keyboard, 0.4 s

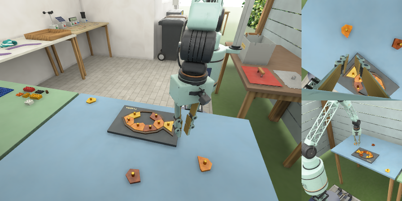R 130 462 440, 0 100 1, -96 0 -28, 28. Base. Camera 546, 0 58 82, 100 1 0

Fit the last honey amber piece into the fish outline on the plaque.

> d54 f10 s77 e10
